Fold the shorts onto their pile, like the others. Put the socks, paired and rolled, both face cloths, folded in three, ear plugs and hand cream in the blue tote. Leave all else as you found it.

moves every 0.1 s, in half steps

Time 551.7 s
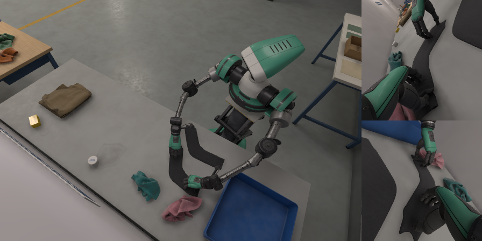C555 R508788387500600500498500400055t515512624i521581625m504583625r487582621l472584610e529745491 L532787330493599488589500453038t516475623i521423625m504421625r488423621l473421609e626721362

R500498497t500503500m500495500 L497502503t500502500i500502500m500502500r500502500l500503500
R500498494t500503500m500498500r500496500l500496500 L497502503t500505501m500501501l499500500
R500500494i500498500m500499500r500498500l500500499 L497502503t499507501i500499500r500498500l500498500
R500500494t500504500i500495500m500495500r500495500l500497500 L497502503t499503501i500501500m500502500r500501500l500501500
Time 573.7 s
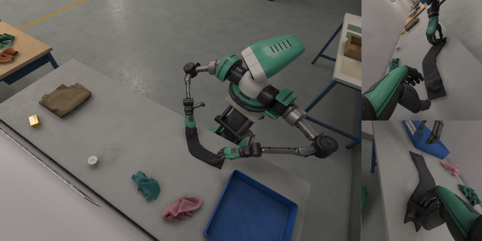C555 R534788428500600498518498402025t516531622i521569625m504573624r487571622l473573609e532740536 L584763367496600499595503470052t515487624i521419625m504419625r487419621l473417609e691703356

R500500494t500506499i500494499m500495500r500496500l500495500 L530472480502506499500
R502500493t500504499i500495499m500496500r500496500l500495500 L530472480502506499500
R500498494t500504499i500496499m500496500r500496500l500496500 L530472480500506497500
R500498494t500504500i500496500m500497500r500496500l500497500 L530474480500506497500
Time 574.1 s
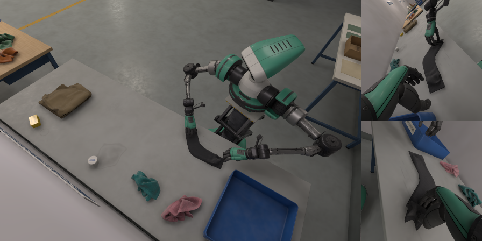C555 R534788427500600498518498402014t516536621i521564623m504568624r487566622l473568609e531741535 L591757363497600500594503466052t515487624i521419625m504419625r487419621l473417609e697703359

R500500494t500503500l500498500 L529474481500506497500
R502500493t500503500i500497500m500497500r500497500l500497500 L529476481500506497500
Rt500504499i500497500m500497500r500497500l500496500 L529476481499506498500
R502500496i500497500m500497500r500497500 L527480482499506498500
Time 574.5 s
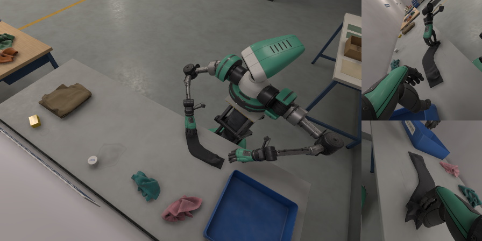C555 R534788426500600498518498402007t516540621i521560624m504564624r487562622l473564609e531741534 L597752359498600499592502462052t515487624i521419625m504419625r487419621l473417609e702704361

R502500493t500504499i500497500m500497500r500497500l500497500 L526482484500506497500
R502500493i500497499 L521482485502506499500
R500500494t500504499i500497499m500498500r500498500l500498500 L518484487502506499500
Rm500498500r500498500l500498500 L517488489
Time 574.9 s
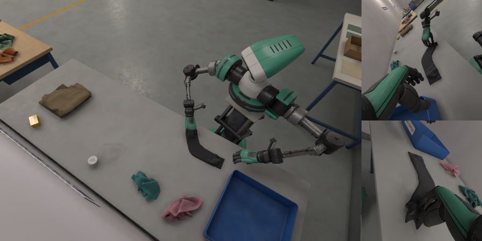C555 R535788425500600498518498402004t516541621i521558624m504561624r487559622l473561609e531742532 L602749356499600500591501458052t515487624i521419625m504419625r487419621l473417609e704705363

R500500497i500497500 L514490491499502498500
Rt500504499m500498500 L509492495499502498500
Ri499496499r500499500l500499500 L505496496
Rt500505499m500498500r500498500l500498500
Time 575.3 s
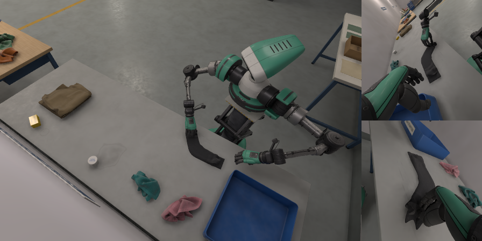C555 R535788424500600498518498402003t516541621i521558624m504560624r487558622l473560609e531742532 L604747354500600500590500457052t515487624i521419625m504419625r487419621l473417609e705705364

Ri500496499
Rm500498500
Rt501506498i500495499m500497499r500499500l500499500
Rr500499500l500499500
Ri499495498r500498500
Rt500507498l500499500
R500498500503500500500i500495498
R500492497508500501500
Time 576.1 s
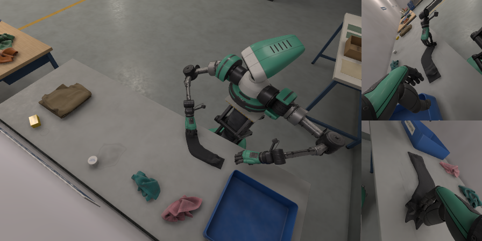C555 R535788424500600499518499402001t516542622i521558624m504559624r487554622l473557609e531742532 L604748354500600500590500457052t515487624i521419625m504419625r487419621l473417609e705705364

R500486494515500503500m501497499l500499500
R502482493521500503500i500494498
R502478493525500505500
R502482493528500505500m500497499
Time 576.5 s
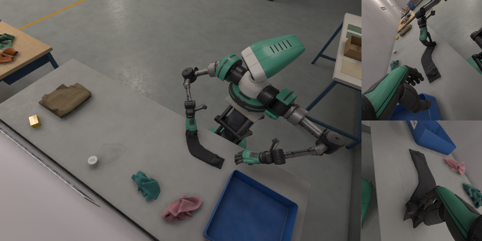C555 R535784424498599513518513403001t516542622i521557624m505558624r487554622l473556609e528743523 L603748354500600500590500457052t515487624i521419625m504419625r487419621l473417609e705705364

R502486493529500507500
R502492490529500507500
R502494487531500505500t500508497
R503496485532500507500
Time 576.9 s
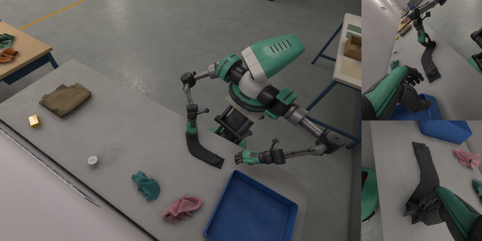C555 R535782422494594535517535408001t516541622i521557624m504558625r487554622l473556609e526743509 L603748354500600500590500457052t515487624i521419625m504419625r487419621l473417609e705705364

R503498485534500506500
R504500483534500506500
R503500482535500507500
R505500481535498507500
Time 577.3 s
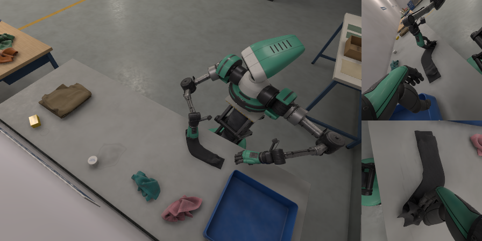C555 R535782420490581557515558420001t516541622i521557624m504558624r487554622l473556609e527741492 L603748354500600500590500457052t515487624i521419625m504419625r487419621l473417609e705705364

R506500482532498507500r500499500e504474431
R504500483526500507500e502464441
R501500486522500505500e504466449 L501498502
R502498490518500503500e505472459
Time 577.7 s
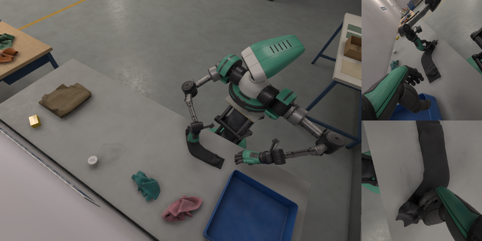C555 R536782417487567573512575435001t516541622i521557624m504558624r487553622l473556609e528734479 L604747354500600500590500457052t515487624i521419625m504419625r487419621l473417609e705705364

R502500493513500502500e504482471
R502500496507500502500
hold
hold
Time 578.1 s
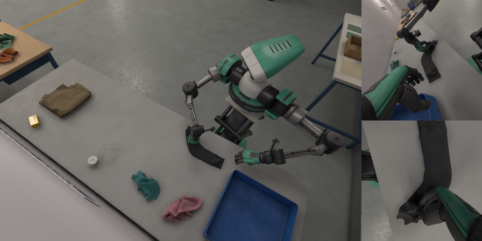C555 R536782416486561578511579440001t516541622i521557624m504558624r487553622l473556609e529732475 L604747354500600500590500457052t515487624i521419625m504419625r487419621l473417609e705705364

hold
L500500500
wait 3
R498498507490500498500e488492520
R496498511481500495500e475486542
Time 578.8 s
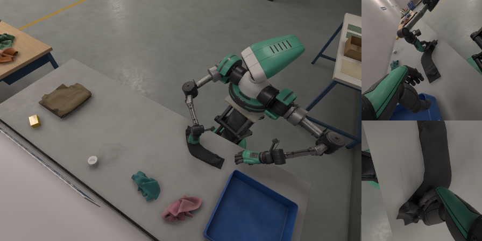C555 R536782416486564576512577438001t516541622i521557624m504558624r487553622l473556609e527732477 L604748354500600500590500457052t515487624i521419625m504419625r487419621l473417609e705705364

R497498515473500496500e472492557
R497500518469500495500
R498500520465500493500
R497500521465502493500
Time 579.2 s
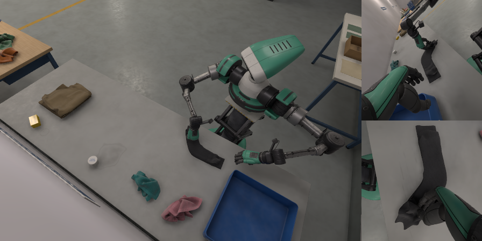C555 R536782419488580560515561422001t516542622i521557624m504558624r487553622l473556609e522732491 L604748354500600500590500457052t515487624i521419625m504419625r487419621l473417609e705705364

R497500521464502491500e496518585
R495502519462500493500
R495504519464500494500
R497504518465500493500
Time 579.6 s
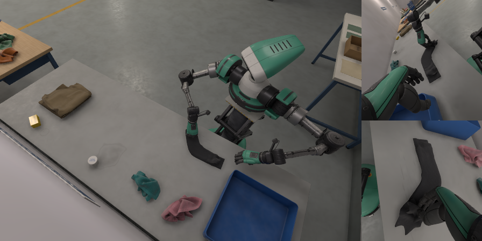C555 R535783422493593536517536408001t516542622i521557624m504558625r487553622l473556609e522734510 L604748354500600500590500457052t515487624i521419625m504419625r487419621l473417609e705705364

R499504514468500493500
R498504510472500495500
R498508507475500495500
R498510507476500494500
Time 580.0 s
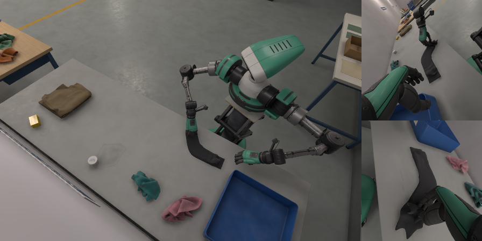C555 R535784424497599514518515403001t516542622i521557624m504558625r487553622l473556609e524734523 L604748354500600500590500457052t515487624i521419625m504419625r487419621l473417609e705705364

R500512506476500494500
R498514504478500495500
R498512504483500496500
R500508503489502499500
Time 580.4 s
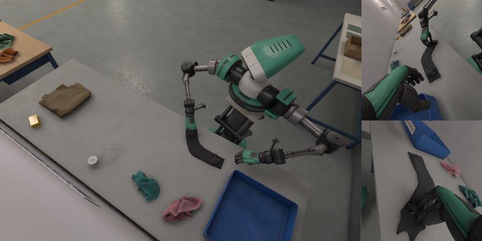C555 R535787424501600499518499402000t516542622i521557625m504558625r487553622l473556609e527734532 L604748354500600500590500457052t515487624i521419625m504419625r487419621l473417609e705705364

R500504503494502500500
R500502503
R500500503t500503499i499496499m500498499r500502500l500501500
R498500504t500496501i499501500m500502500r500506500l500506500
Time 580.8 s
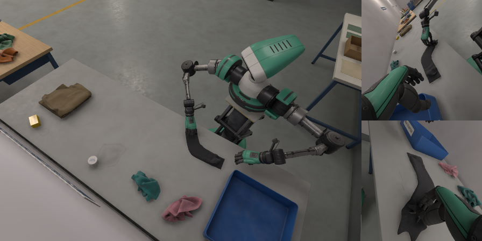C555 R535787425501600497518496402001t516542622i521557625m504558625r487554622l473556609e527733533 L604748354500600500590500457052t515487624i521419625m504419625r487419621l473417609e705705364

R500500506t499490502i500505501m500504501r500508500
R500500506t499490502r500507500l500507500
Rt500489501i500507500m500506500r500507500l500507500
R498500504t500496501i500502500m500502500r500503500l500504500
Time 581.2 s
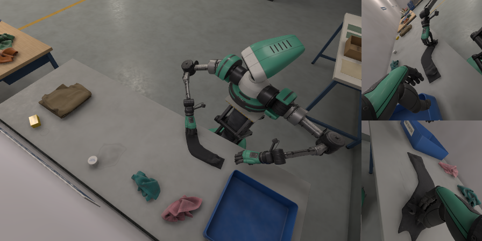C555 R534787426501600497518497402016t515531624i521562625m504562625r487563621l473565609e527733534 L604748354500600500590500457052t515487624i521419625m504419625r487419621l473417609e705705364

R500500506t500494500i500506500m500506500r500506500l500506500
R500498506t500498500i500503500m500503500r500503500l500503500
R500498506t500494500i500506500m500506500r500506500l500506500
R498500507t500498500i500502500m500502500r500502500l500502500
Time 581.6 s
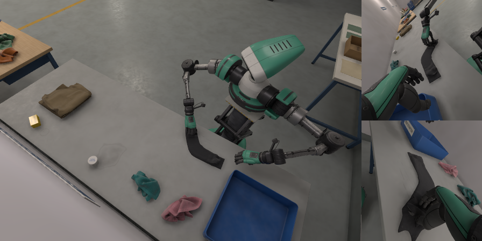C555 R534787427501600497518497402026t515527624i521568625m504568625r487568622l473570609e527732535 L604748354500600500590500457052t515487624i521419625m504419625r487419621l473417609e705705364

R499500508t500493500i500506500m500506500r500506500l500506500
R501500507t500497500i500502500m500502500r500502500l500502500
R500500506t500493500i500507500m500507500r500507500l500507500
R498500507t500497500i500502500m500502500r500502500l500502500
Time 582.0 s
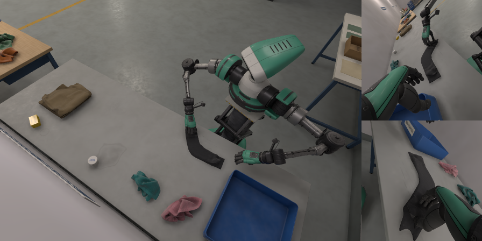C555 R534787428501600497518497402036t515522624i521573625m504573625r487573622l473575609e528731537 L604748354500600500590500457052t515487624i521419625m504419625r487419621l473417609e705705364

R498500507t500493500i500507500m500507500r500507500l500506500
R498498507t500497500i500502500m500502500r500502500l500502500
R499492508497500500500t500495500i500504500m500504500r500504500l500504500
R499486508t500498500
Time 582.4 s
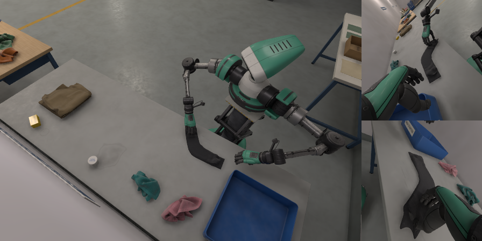C555 R534787430501600496518496402046t515516624i521578625m504578625r487578622l473580610e528730539 L604748354500600500590500457052t515487624i521419625m504419625r487419621l473417609e705705364

R499482511494498500500t500497500i500503500m500503500r500503500l500503500
R498482513492500499500
R497490515490500498500
R497500521492500496500t501498500i500501500m500501500r500501500l500501500
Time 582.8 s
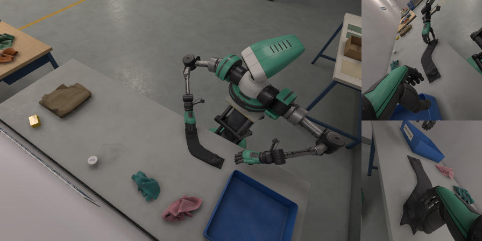C555 R533783432501600490518490402052t514514624i521580625m504581625r487581622l473583610e529726543 L604748354500600500590500457052t515487624i521419625m504419625r487419621l473417609e705705364

R495504522493500498500
R495504519494500500500t500499500
hold
hold
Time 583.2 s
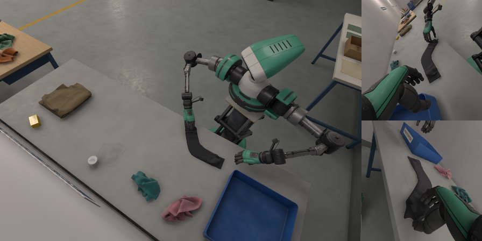C555 R532784436502599486518486403054t515512624i521581625m504581625r487582622l473584610e531723548 L604747354500600500590500457052t515487624i521419625m504419625r487419621l473417609e705705364

R500500500
hold
hold
R501504502
R503510500
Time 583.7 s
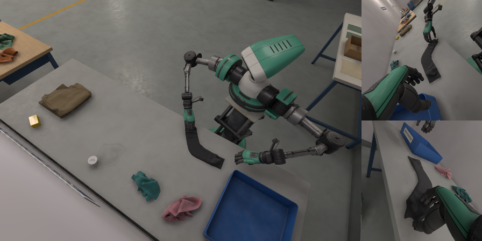C555 R533785436502599487518486403054t515512624i521581625m504581625r487582622l473584610e531723547 L604748354500600500590500457052t515487624i521419625m504419625r487419621l473417609e705705364

R503516500
R504516502
R504514502
R503510500
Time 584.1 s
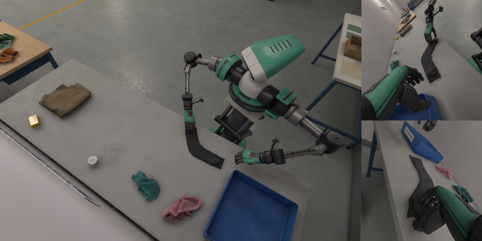C555 R533787436502599487518487403054t514512624i521581625m504581625r487582622l473584610e531724547 L604747354500600500590500457052t515487624i521419625m504419625r487419621l473417609e705705364

R503510500
R502510499499500498500
Rt502500501
R500510500
hold
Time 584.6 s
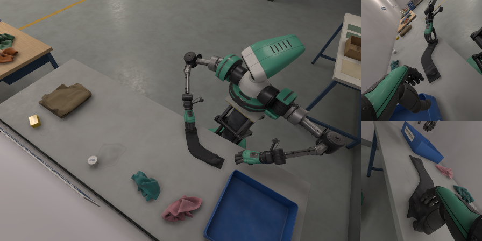C555 R533787436502599487518487403054t514512624i521581625m504581625r487582622l473584610e531724547 L604748354500600500590500457052t515487624i521419625m504419625r487419621l473417609e705705364

R500510500503500500500t503501500
R502510499508500501500
R502508499510500499500
R502504499508500501500t502502500i500498500m500498500r500498500l500499500
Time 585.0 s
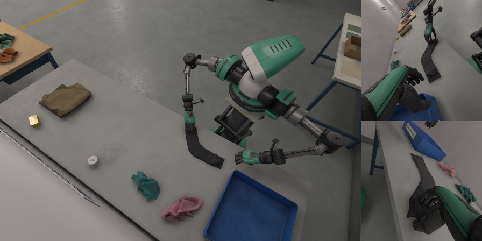C555 R533788436502600493518493402053t514513624i521581625m504581625r487582622l473584610e530726545 L604748354500600500590500457052t515487624i521419625m504419625r487419621l473417609e705705364

Rt501505500m500499500r500494500l500494500
Rt501509500i500495500m500497500l500494500
R502502499t501514498i500493499m500496499r500495500l500495500
R500502497497500500500t500509499r500497500l500496500
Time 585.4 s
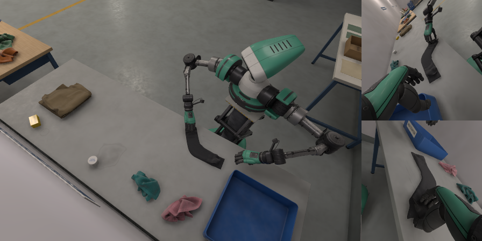C555 R534788436501600494518494402041t516521624i521576625m504578625r487576622l473578610e530726544 L604747354500600500590500457052t515487624i521419625m504419625r487419621l473417609e705705364

R500500497t500510498i500493499m500495499r500496500l500496500
R500500497t500508499i500493500m500495500r500496500l500496500
R500500494t500507499m500495500r500496500l500496500
R500500494t500505499i500495499m500496500r500496500l500496500
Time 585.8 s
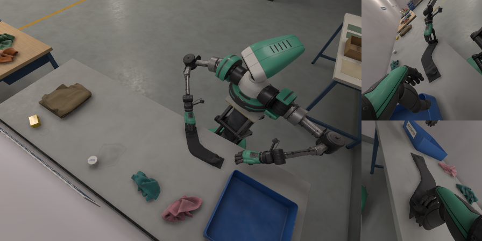C555 R534788435501600493518493402024t516532622i521569625m504572624r487571622l473573610e530727544 L604747354500600500590500457052t515487624i521419625m504419625r487419621l473417609e705705364

R500500494499500498500t500505499i500495499m500495500r500495500l500495500
R500500494
R502500496497500500500t500504500i500496500m500497500r500497500l500497500
R500500497m500497500r500497500l500497500
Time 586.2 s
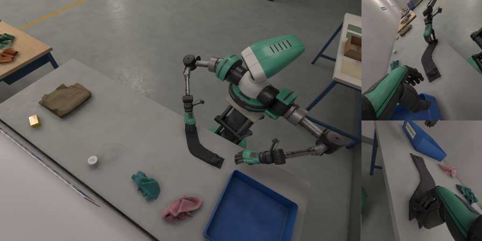C555 R534788434502600492518492402014t516537621i521564624m504567624r487566622l473568610e530727543 L604748354500600500590500457052t515487624i521419625m504419625r487419621l473417609e705705364

R500500497497500500500t500503500i500497500m500497500r500497500l500497500
R502500496497500500500t500503499i500496499m500497500r500497500l500497500
R502500496494502500500t500504499i500496500m500497500r500497500l500497500
R500500497493500498500m500497500r500497500l500497500
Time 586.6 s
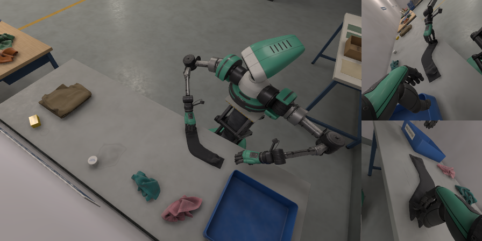C555 R534788433502599489518489402007t516540621i521560624m504564624r487562622l473564610e530728544 L604748354500600500590500457052t515487624i521419625m504419625r487419621l473417609e705705364

R500500497493500498500i500497500
R500500494494500500500t500503499i499497499m500498500r500498500l500498500
R500500494493500498500t500504499i499497499m500498500r500498500l500498500
R500500497493500498500i500497499m500498500
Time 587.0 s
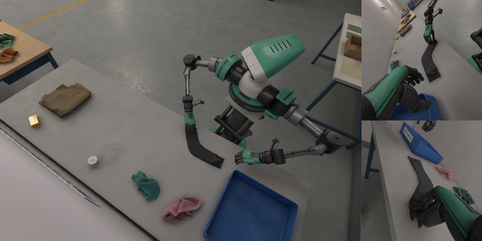C555 R534788432503599484518484403004t516541621i520559624m504561624r487559622l473561610e530728544 L604748354500600500590500457052t515487624i521419625m504419625r487419621l473417609e705705364

R500500497493500501500l500498500
R502500499494500500500i500496499m500498500r500499500
R502500499496500498500t500504499
Rr500499500
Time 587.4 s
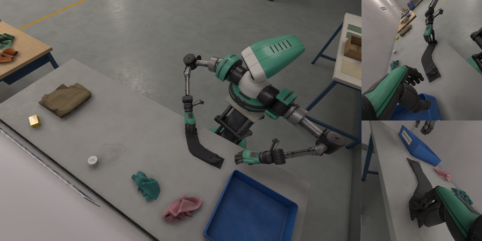C555 R534788431504598480518480404003t516541621i521559624m504560625r487558622l473559610e531727545 L604748354500600500590500457052t515487624i521419625m504419625r487419621l473417609e705705364

Rt500505499i500496499m500498499r500499500l500499500
Ri500495499r500499500
Rr500499500
Rt501506498m500497499r500499500l500499500
Ri500494498r500499500
hold
Rt500506498r500499500
R502494499504500502500
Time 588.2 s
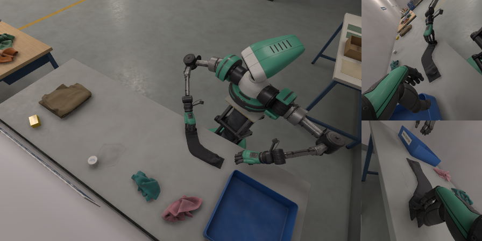C555 R534788431504598480518480404002t516541622i521558625m504559624r487556622l473558610e531727545 L604748354500600500590500457052t515487624i521419625m504419625r487419621l473417609e705705364

R500490497510500502500l499499500
R502484496515500503500
R500482494518500503500
R500480494521500503500
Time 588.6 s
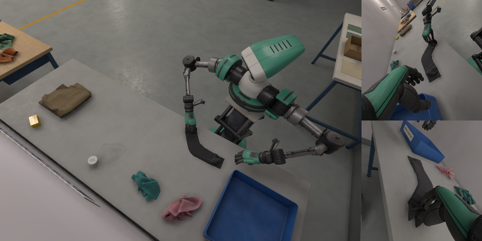C555 R534785431502600492518492402002t516541622i521558625m504559624r487555622l472557610e529729542 L604748354500600500590500457052t515487624i521419625m504419625r487419621l473417609e705705364

R502482493522500505500
R504484489525500505500
R504486486528500505500
R503484482532500507500
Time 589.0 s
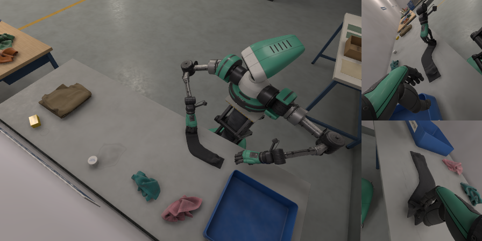C555 R535782429498599511518512402002t516541622i521558625m504559624r487555622l472557610e526732532 L604748354500600500590500457052t515487624i521419625m504419625r487419621l473417609e705705364

R503484479535498507500
R505486478535498507500
R506488479532500507500
R504490483526500507500e489494431
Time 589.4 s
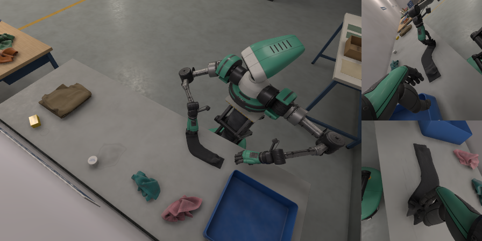C555 R536779425494593535517536408002t516541622i521558624m504559624r487555622l472557610e522734514 L604748354500600500590500457052t515487624i521419625m504419625r487419621l473417609e705705364

R502492487519500505500
R502496493511500501500t501507498
R500498497
Rm500498500r500499500
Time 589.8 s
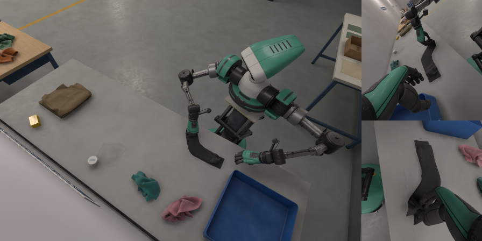C555 R536778424493590542516543411002t516541622i521558624m504559624r487555622l472557610e521733507 L604748354500600500590500457052t515487624i521419625m504419625r487419621l473417609e705705364

Rm500497500
R502500499i499494498l500499500
R502502493504500502500t501508497
R503504485513500502500i499493498r500499500
R505504478518500503500
